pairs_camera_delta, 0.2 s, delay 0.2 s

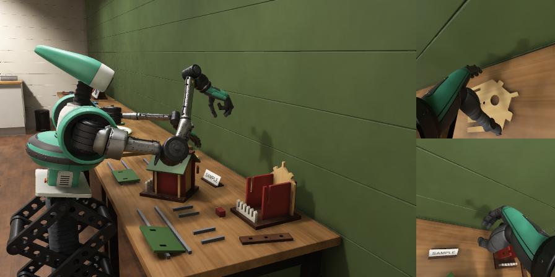R 52 -104 1499, 9 89 44, 99 -14 9, 28, tips 15 25 124, 24 68 125, 6 68 125, -10 40 66, -21 39 60. L -101 64 2009, -3 97 26, -65 18 -74, 96, tips 15 27 114, 21 -121 114, 4 -121 115, -13 -122 112, -29 -118 91. Base. Camera 576, 2 -97 -23

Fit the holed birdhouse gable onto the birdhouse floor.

R: position x=-3 y=-8 z=+9 rotation rx=+7.3 ry=+7.3 rz=+14.5 thumb thumb_x=+0 thumb_y=+0 thumb_z=+0 index index_x=+0 index_y=+0 index_z=+0 middle middle_x=+0 middle_y=+1 middle_z=+0 ring ring_x=+0 ring_y=+0 ring_z=+0 little little_x=+0 little_y=+0 little_z=+0 | L: position x=+0 y=+0 z=+0 thumb thumb_x=+0 thumb_y=+0 thumb_z=+0 index index_x=+0 index_y=+0 index_z=+0 middle middle_x=+0 middle_y=+0 middle_z=+0 ring ring_x=+0 ring_y=+0 ring_z=+0 little little_x=+0 little_y=-1 little_z=-1 | base forward=+0 left=+0 turn_left=+0.0
